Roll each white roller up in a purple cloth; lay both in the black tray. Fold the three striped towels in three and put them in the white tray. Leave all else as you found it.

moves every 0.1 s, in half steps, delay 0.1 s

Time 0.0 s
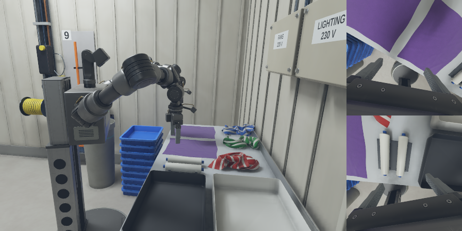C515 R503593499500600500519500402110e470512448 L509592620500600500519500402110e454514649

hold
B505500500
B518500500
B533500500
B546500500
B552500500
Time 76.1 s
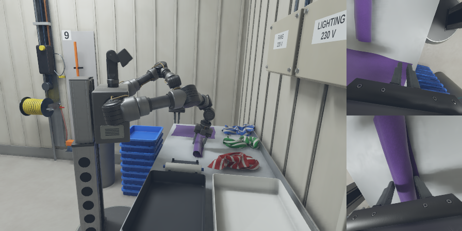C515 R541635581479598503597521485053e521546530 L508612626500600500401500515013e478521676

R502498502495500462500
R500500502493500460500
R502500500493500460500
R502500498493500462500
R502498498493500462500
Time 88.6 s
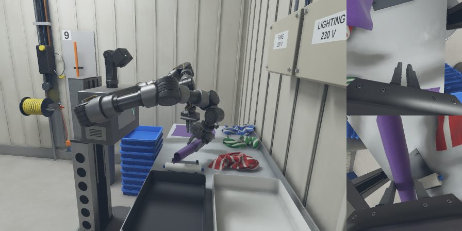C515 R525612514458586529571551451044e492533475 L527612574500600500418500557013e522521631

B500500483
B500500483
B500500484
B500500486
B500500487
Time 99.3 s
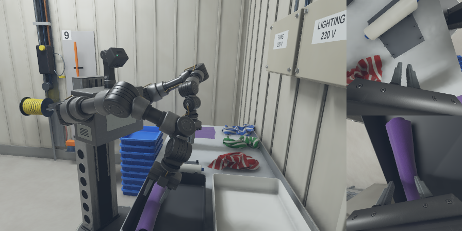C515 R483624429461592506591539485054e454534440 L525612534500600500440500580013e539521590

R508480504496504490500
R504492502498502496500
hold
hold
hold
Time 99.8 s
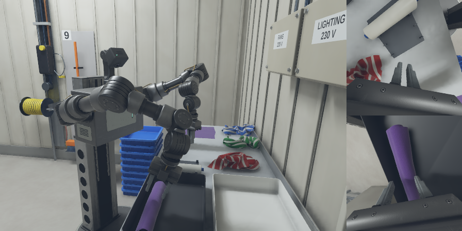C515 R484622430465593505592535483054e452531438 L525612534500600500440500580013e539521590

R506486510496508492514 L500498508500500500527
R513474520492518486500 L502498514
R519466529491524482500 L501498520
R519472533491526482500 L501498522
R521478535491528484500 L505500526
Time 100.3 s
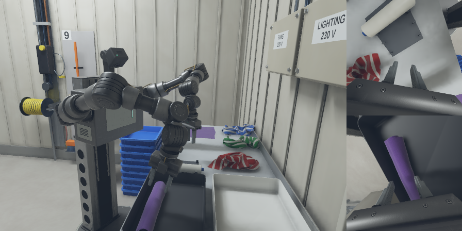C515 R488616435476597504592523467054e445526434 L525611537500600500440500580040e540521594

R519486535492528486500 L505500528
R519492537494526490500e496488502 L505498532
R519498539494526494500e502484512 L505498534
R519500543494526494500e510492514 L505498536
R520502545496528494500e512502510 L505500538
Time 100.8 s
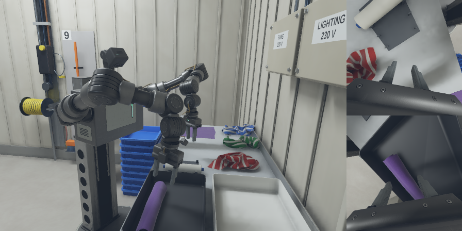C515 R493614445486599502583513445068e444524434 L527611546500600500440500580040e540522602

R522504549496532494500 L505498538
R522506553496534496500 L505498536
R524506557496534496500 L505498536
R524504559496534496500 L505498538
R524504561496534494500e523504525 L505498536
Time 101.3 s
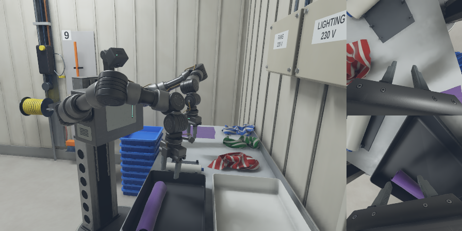C515 R498615458491600501563507423068e449526438 L528611555500600500440500580040e540523612

R524506563496534494500e525494535 L505498534
R524506563496536496500e527496537 L503498534
R524506563498536496500e529506533 L503498532
R526506563498536496500 L503500528e493494528
R524508561498534496500 L503500522e491490524
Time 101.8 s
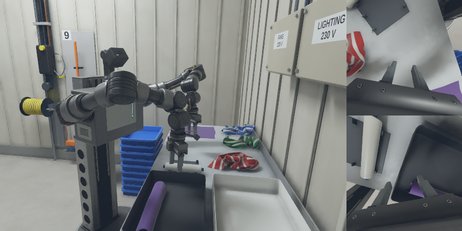C515 R505617474495600500536502407068e456527447 L529611564500600500440500580040e539523621

R522508561498534496500 L503498518e489488520
R520506559498532496500 L501498516e491490516
R520506557500530496500 L502498512e494492512
R520506555500528496500 L500500508
R518506549500528498500 L500500504
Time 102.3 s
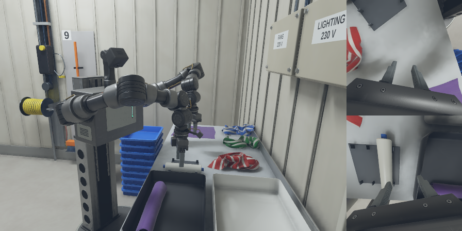C515 R510619489498600500509500400068e463531456 L529610567500600500440500580040e537521625

R516506547500526498500
R515506541500522498500
R513504536500518498500
R511502530500514498500
R507502524500512498500
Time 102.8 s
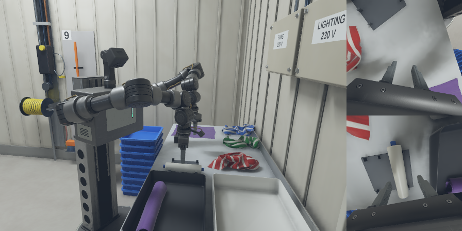C515 R514620500500600500490500400068e467534463 L529610567500600500440500580040e537521625

R505502516500510500500
R504502510500506500500
hold
hold
hold
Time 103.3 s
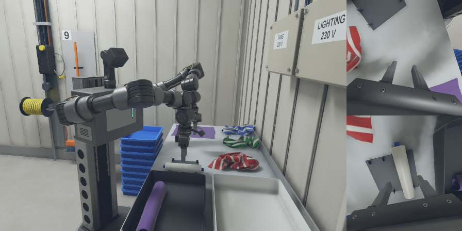C515 R515620502500600500485500401068e468535465 L529610567500600500440500580040e537521625

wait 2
R500508500
R500514500
R498522500
R498526500
R498528500
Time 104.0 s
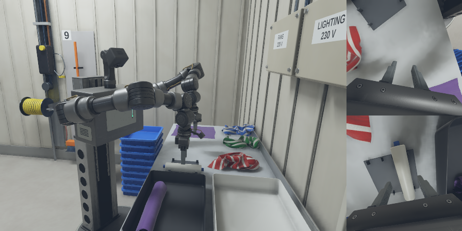C515 R514625502500600500486500401068e469538465 L529610567500600500440500580040e537521625

R500530500
R500530500
R500530500
R498528500e504512502
R498528500
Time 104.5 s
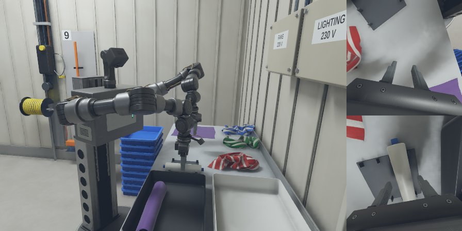C515 R514632502500600500486500401068e470542465 L529610567500600500440500580040e537521625

R500524498
R500520500
hold
R498504500
hold
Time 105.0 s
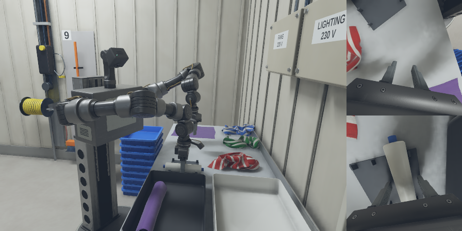C515 R514636502500600500486500401068e471545465 L529610567500600500440500580040e537521625

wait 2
R500500500500500500495
hold
R500498500500500500495
R500498500500500500495
hold
R500500500500500500495
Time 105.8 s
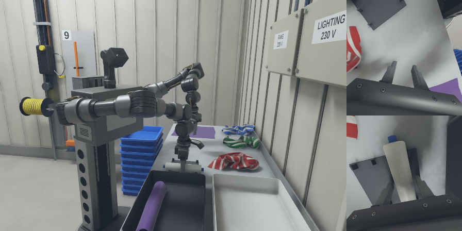C515 R514636502500600500486500401058e471545465 L529610567500600500440500580040e537521625

hold
R498500500500500500495
hold
R500500500500500500495
hold
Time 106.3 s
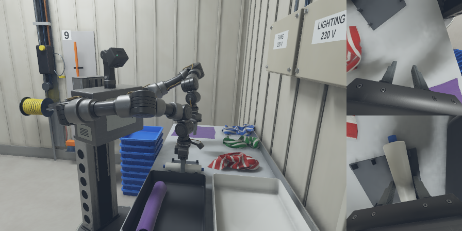C515 R514636502500600500486500401043e471545465 L529610567500600500440500580040e537521625

R500500500500500500495
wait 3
R500500500500500500495
hold
hold
R500490500
R498480500
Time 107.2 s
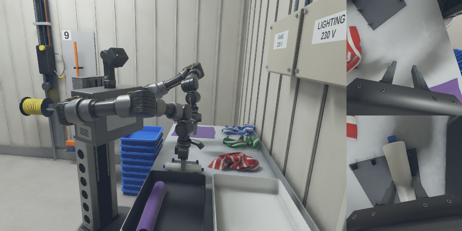C515 R514636502500600500485500401041e471545465 L529610567500600500440500580040e537521625

R498464500
R498456500
R500448500
R500452500
R498456500500498500500
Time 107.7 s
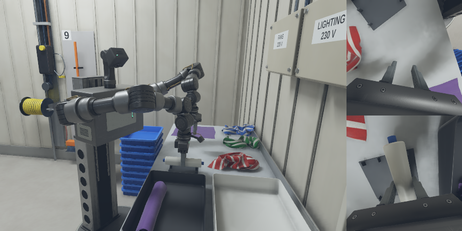C515 R514625502500600500485500401041e469538465 L529610567500600500440500580040e537521625

R492462498500494500500
R486462496500488500500
R482464493500484500500e484464491
R480464491500480500500e480454493
R478466491500480500500e478452493
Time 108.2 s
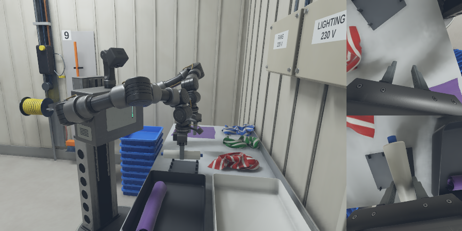C515 R511616501500600500496500400041e465529463 L529610567500600500440500580040e537521625

R478470493500480500500e480460493
R480474493500482500500e484472491
R486480494500486500500e488482492
R490488496500490500500e492488494
R494494498
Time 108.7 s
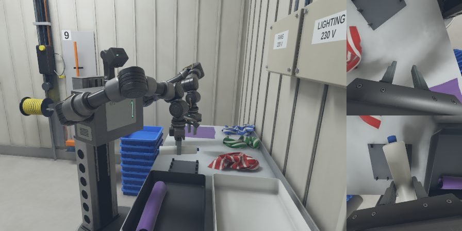C515 R507611499500600500511500401041e462523461 L529610567500600500440500580040e537521625

R498496500
hold
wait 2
B500500501
B500500505
B500500510
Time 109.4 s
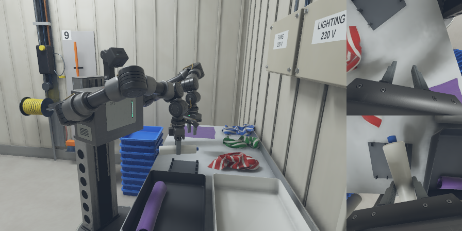C515 R507611499500600500512500401041e462522461 L529610568500600500440500580040e537521625

B500500517
B500500523
R500498502 L500500502 B500500528
B500500533
B500500539
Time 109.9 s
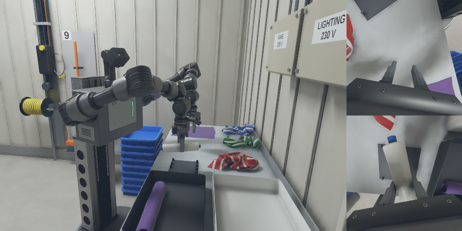C515 R512611509500600500520500402041e470522467 L528610579500600500433500574040e530521637

L498500502 B500500545
R500498502 B500500549
B500500554
L500498502 B500500558
B500500562
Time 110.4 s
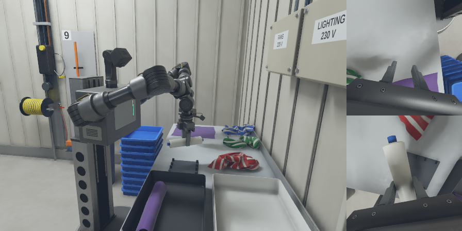C515 R519611530500600500539500408041e487522481 L522610602500600500420500560040e513521660

B500500565
B500500569
B500500574
B500500576
R498498502 B500500578
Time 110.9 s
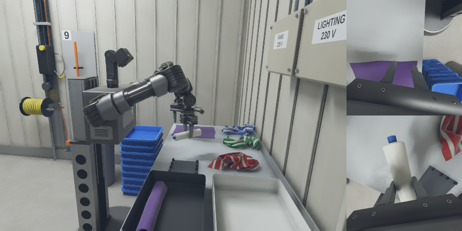C515 R523611562500600500561500421041e504522505 L506610632500600500407500537040e483521685

L498500500 B500500580
B500500583
B500500585
B500500585
B500500587
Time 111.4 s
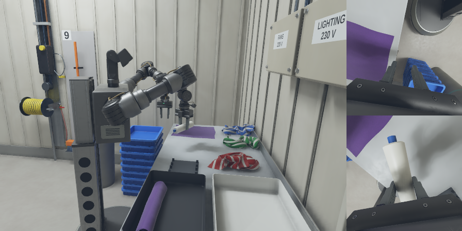C515 R516611598500600500583500444041e516522539 L479611660500600500400500507040e441521703

B500500587
B500500588
B500500587
B500500587
B500500585
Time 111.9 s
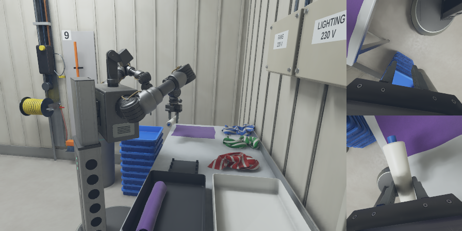C515 R497611632500600500596500473041e516522576 L442611679500600500403500475040e392521708

B500500583
B500500581
B500500579
B500500578
B500500574
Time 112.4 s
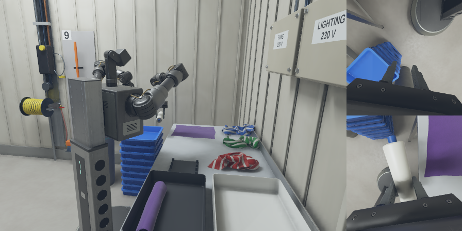C515 R471611657500600500600500503041e506522609 L405610685500600500415500447040e348521697

B500500571
B500500566
B500500563
B500500560
B500500555
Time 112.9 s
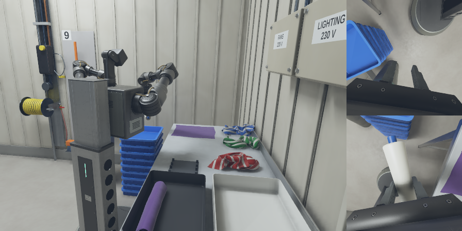C515 R445611670500600500596500528041e491522632 L374610681500600500431500428040e316521679

R502498500 B500500550
B500500545
L502498500 B500500540
B500500535
L502500500 B500500529
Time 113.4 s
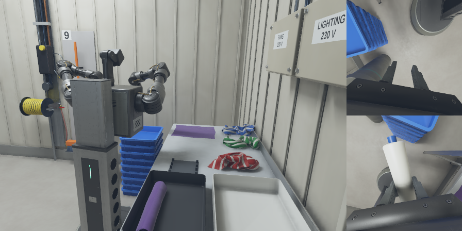C515 R427611676500600500590500543041e478522645 L354610675500600500444500417040e297521663

B500500524
R502498498 B500500519
B500500513
L502498500 B500500507
R502498500 B502500502
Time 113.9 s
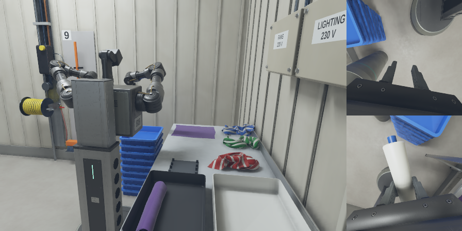C515 R419611677500600500587500549041e472522650 L347610672500600500449500414040e291521657

B509500500
B519500499
B529500499
R502502506 L502504506 B539500499
B548500500
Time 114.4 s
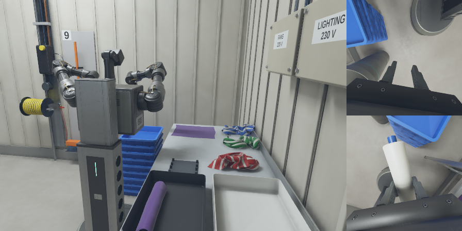C515 R422610688500600500587500548041e475522661 L350610683500600500449500414040e294521669

B555500500
B561500500
B566500500
B568500500
B568500500
